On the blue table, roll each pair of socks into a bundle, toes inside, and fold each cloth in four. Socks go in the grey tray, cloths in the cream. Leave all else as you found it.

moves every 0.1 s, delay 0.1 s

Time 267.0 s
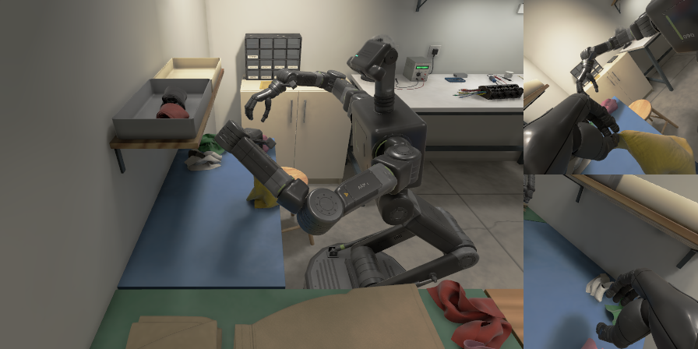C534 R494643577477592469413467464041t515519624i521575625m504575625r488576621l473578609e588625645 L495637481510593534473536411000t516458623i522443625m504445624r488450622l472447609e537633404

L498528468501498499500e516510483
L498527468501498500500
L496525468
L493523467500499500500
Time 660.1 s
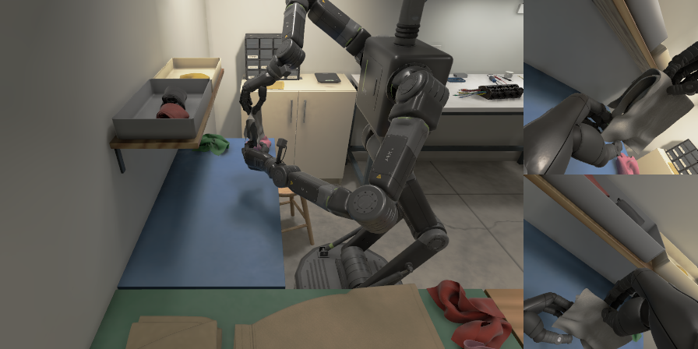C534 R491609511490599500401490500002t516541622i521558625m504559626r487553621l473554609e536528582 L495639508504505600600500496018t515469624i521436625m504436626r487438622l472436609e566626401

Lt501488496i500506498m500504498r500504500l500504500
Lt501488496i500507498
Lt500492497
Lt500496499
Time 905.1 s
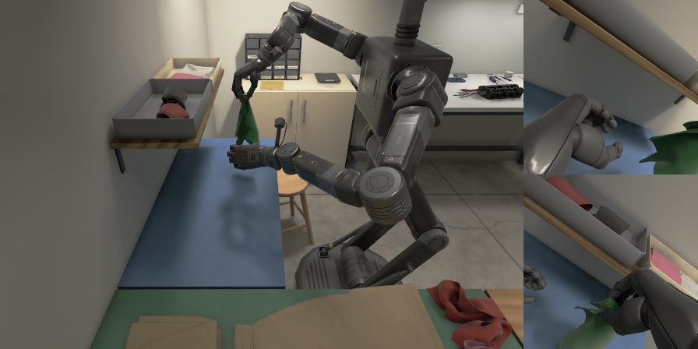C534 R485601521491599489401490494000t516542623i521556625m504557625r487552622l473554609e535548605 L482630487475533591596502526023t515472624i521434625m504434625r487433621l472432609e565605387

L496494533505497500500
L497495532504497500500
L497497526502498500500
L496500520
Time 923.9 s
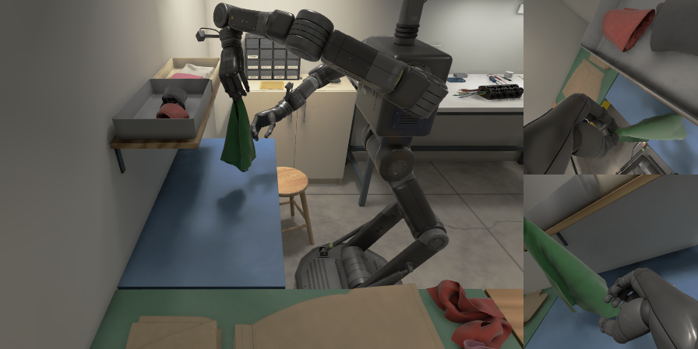C534 R499636523485545412401500516022t515528624i521565625m504566625r487566622l472568609e569613629 L479588496528595513521480596000t515456623i521444625m504447625r487450621l472449609e529540460

hold
hold
R501499497e498500499
R502502488497505501500e501517490
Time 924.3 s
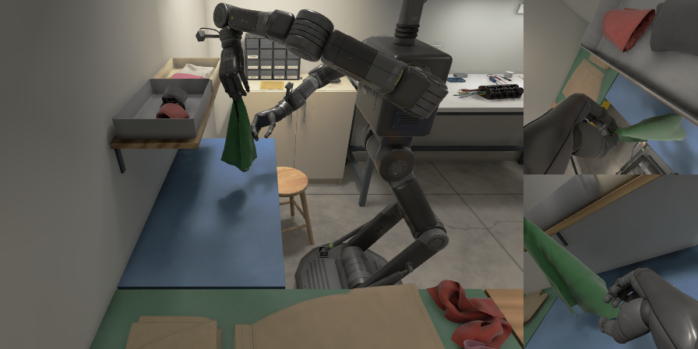C534 R499636523485545412401500516022t515528624i521565625m504566625r487566622l472568609e569613629 L479588497528595513521480596000t515456623i521444625m504447625r487450621l472449609e529540460

R503504479493510503500t500501500r500499500
R504505475491512503500m500499500
R503505475491512503500l500499500
R503506475492513503500t500505499i500498500
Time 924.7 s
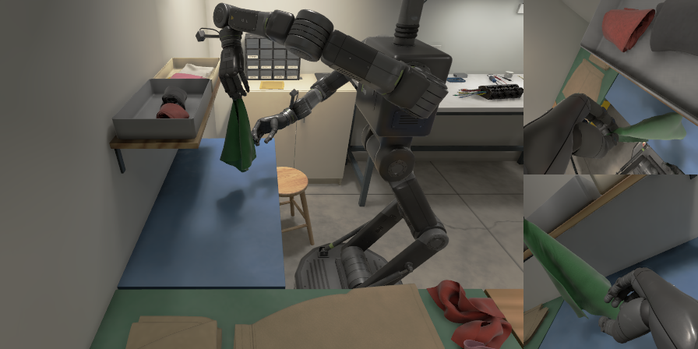C534 R499638514472536411405499530021t515529624i521565625m504565625r487565622l472568609e571626621 L479588496528595513521480596000t515456623i521444625m504447625r487450621l472449609e529540460

R503505476492512502500t499500500i500499500e516537460
R499504478495508501500t500499500e506524468
R495503480i500501500e496512477
R493503481
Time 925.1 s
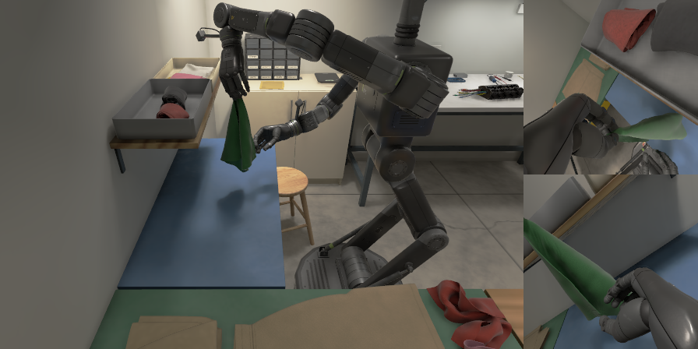C534 R498640505459527413410500543020t515529624i521564625m504565625r487565622l472567609e577641605 L479588496528595513521480596000t515456623i521444625m504447625r487450621l472449609e529540460

R493502482
R493502482
R494502483
R497500489
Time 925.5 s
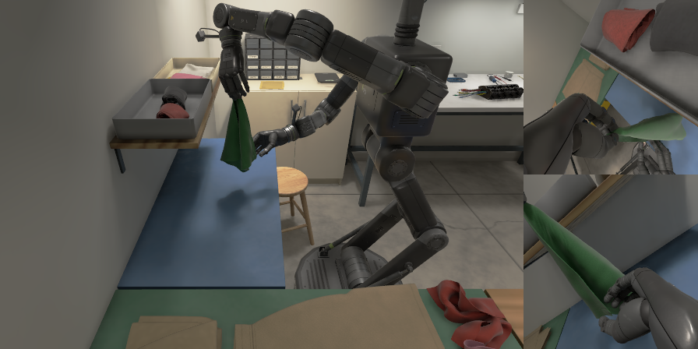C534 R495642497459527413410500543021t515529624i521565625m504565625r487565622l472567609e573644596 L479588496528595513521480596000t515456623i521444625m504447625r487450621l472449609e529540460

R500499496
hold
hold
hold
hold
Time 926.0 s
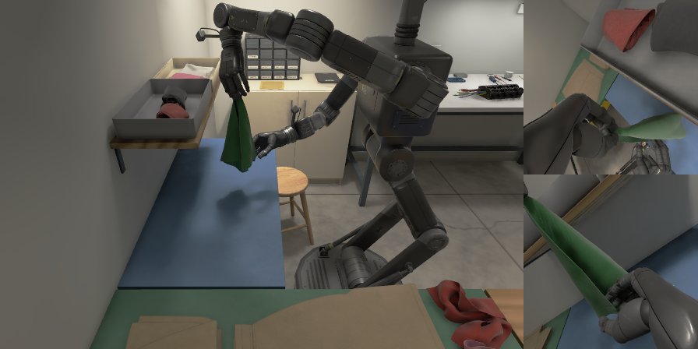C534 R494642495459527413410500543021t515529624i521565625m504565625r487565622l472567609e572645594 L479588496528595513521480596000t515456623i521444625m504447625r487450621l472449609e529540460

hold
hold
hold
hold
hold
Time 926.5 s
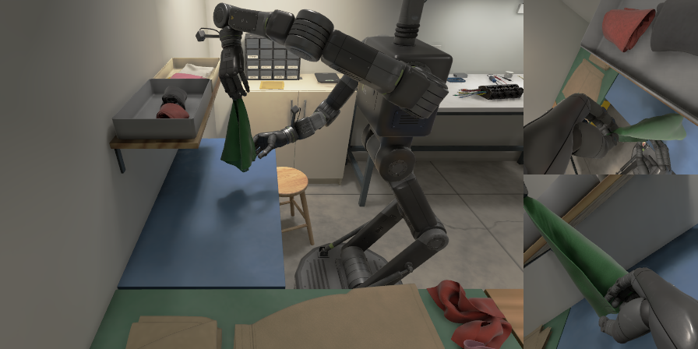C534 R494642495459527413410500543021t515529624i521565625m504565625r487565622l472567609e572645594 L479588496528595513521480596000t515456623i521444625m504447625r487450621l472449609e529540460

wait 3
R499500498t500501500r500499500l500499500
R497500497t500506499i500497500m500498500r500497500l500497500
R498500498t500501500i500499500m500499500
R500499499t500504499i500498499m500498499r500495500l500495500
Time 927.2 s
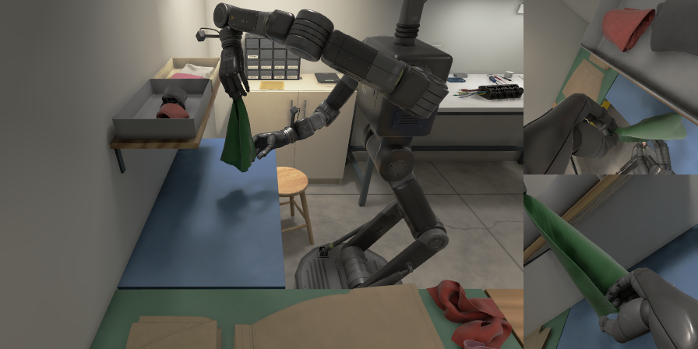C534 R493642495459527413410500543019t515530624i521564625m504565625r487564622l472566609e572645593 L479588496528595513521480596000t515456623i521444625m504447625r487450621l472449609e529540460

Rt500499501i500499500m500498500r500499500l500499500
Rt500502500i500498500m500499500r500496500l500496500
Rt501506498i500496499m500498499
Rt500501500i500499500m500498500r501500500l501500500
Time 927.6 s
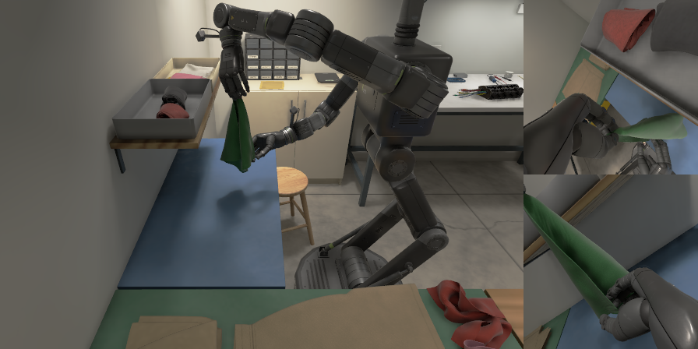C534 R493642495459527413410500543015t515532624i521562625m504562625r487561622l472563609e572645593 L479588496528595513521480596000t515456623i521444625m504447625r487450621l472449609e529540460

Rm500500501r500498500l500498500
Rt500503500i500499500m500499500l500499500
Rt500499501i500500501m500499501r500501500l500501500
Rt500502500i500499500m500499500r500498500l500498500
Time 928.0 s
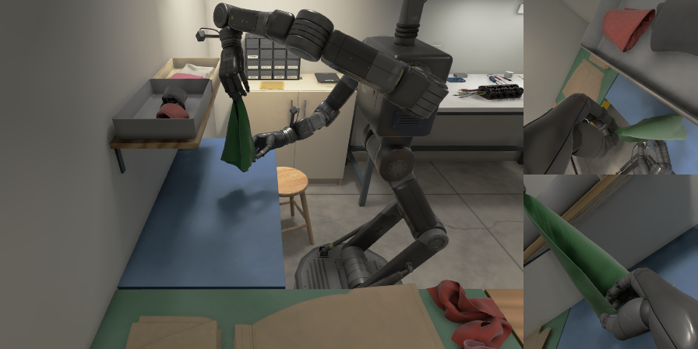C534 R493642495459527413410500543012t515534624i521561625m504561625r487558622l472560609e572645593 L479588496528595513521480596000t515456623i521444625m504447625r487450621l472449609e529540460

Rt500505498i500497499m500497499r500497500
Rt499500500i500499500m500499500r500499500l500499500
Rt500504499i500498499m500498499r500502500l500502500
Rt501507498i500496499m500498499
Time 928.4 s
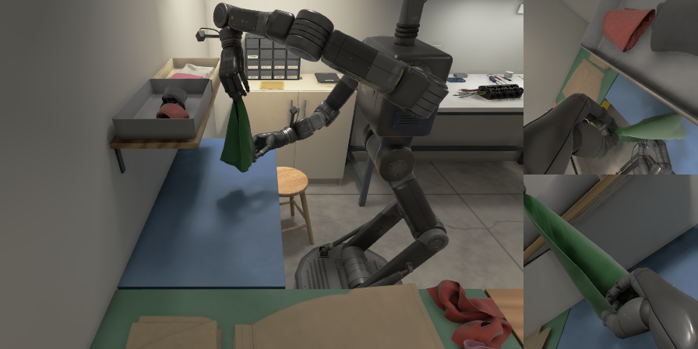C534 R493642495459527413410500543006t515538623i521558625m504559625r487556622l472558609e572645593 L479588496528595513521480596000t515456623i521444625m504447625r487450621l472449609e529540460

Rt500499501i500499500m500499500
Rt500499500
Rt500502499i500499500m500499500r500495500l500495500
Rt501510497i499495499m500497499
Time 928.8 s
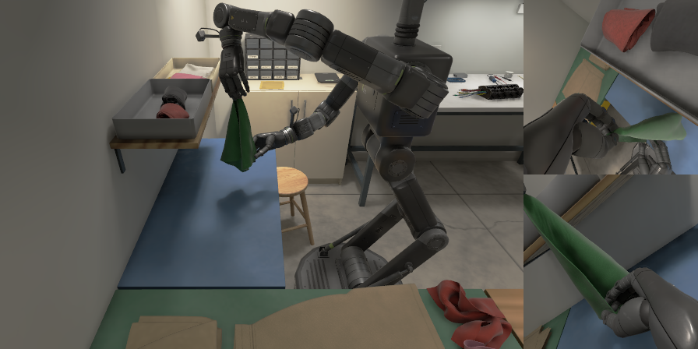C534 R493642495459527413410500543004t515538623i521557625m504558625r487559622l472561609e572645593 L479588496528595513521480596000t515456623i521444625m504447625r487450621l472449609e529540460

Rt501510497i499495498
Rt499494502i500502501m500501501r500500499l501500500
Rt500499501i500498500m500500501r500498499l500498500
Rt501504499i500495499m500499500r500498500l500498500
